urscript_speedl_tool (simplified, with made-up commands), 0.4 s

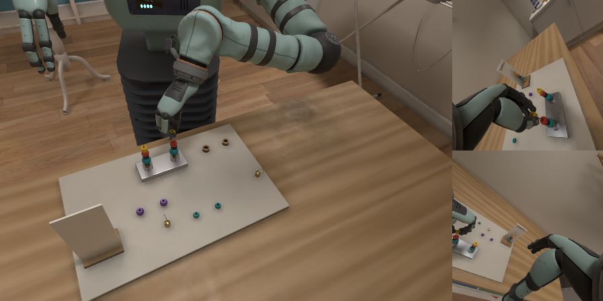R -261 267 429, 0 100 0, 13 0 -99, 81, tips 13 -10 103, 18 89 104, 3 90 105. L -79 432 417, 0 100 0, 46 0 89, 6, tips 13 -30 105, 20 -49 105, 5 -48 105. Camera 1401, 6 76 65, 100 -8 0

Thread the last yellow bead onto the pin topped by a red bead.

right: speedl(in_tool([0.000, 0.000, 0.000, 0.00, 0.00, 0.00]), a=5)
right: rq_move(0)
right: set_thumb([0.000, 0.000, 0.000])
right: set_index([0.000, 0.000, 0.000])
right: set_middle([0.000, 0.000, 0.000])
left: speedl(in_tool([0.001, 0.001, 0.040, 0.00, 0.00, 0.00]), a=5)
left: rq_move(255)
left: set_thumb([0.000, 0.000, 0.000])
left: set_index([0.000, 0.000, 0.000])
left: set_middle([0.000, 0.000, 0.000])
